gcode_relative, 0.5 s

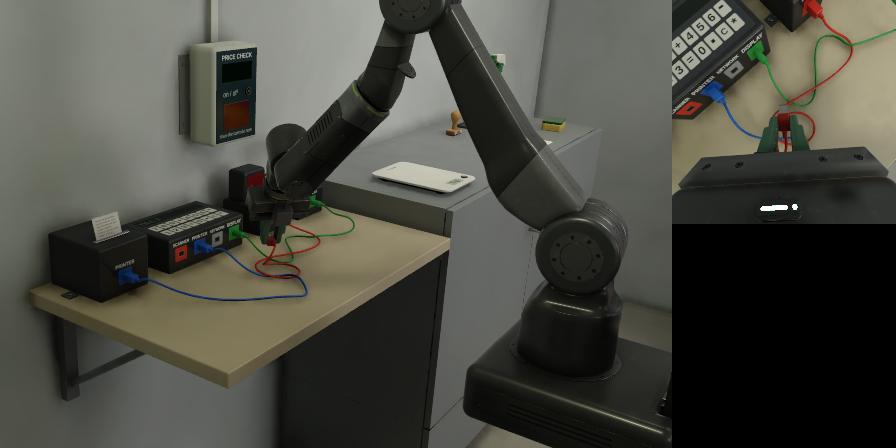R 657 -34 74, 37 -29 -88, -61 -79 0, 16. Camera -220 1129 616, 50 -80 -33, -84 -55 5

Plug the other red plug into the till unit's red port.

G91 G1 X28.4 Y70.6 Z-3.0 A0.1 B0.3 C20.0 S6.5
